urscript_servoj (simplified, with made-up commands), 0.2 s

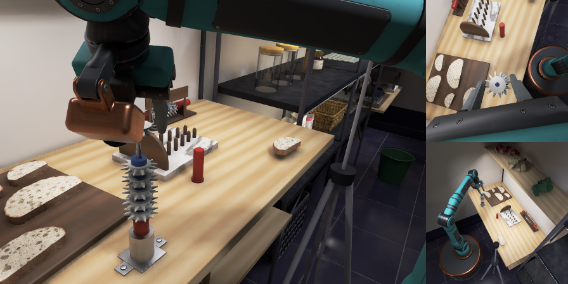R joints -31 -5 87 -28 103 -81, 553 181 249, 14 -45 -88, -95 -30 0, 55. Base. Camera 287 556 430, 34 -84 -42, -92 -40 6
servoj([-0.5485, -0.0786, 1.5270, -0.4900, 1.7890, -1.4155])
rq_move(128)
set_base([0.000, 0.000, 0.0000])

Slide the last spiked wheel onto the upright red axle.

servoj([-0.5623, -0.0742, 1.5299, -0.4854, 1.7893, -1.3989])
rq_move(151)
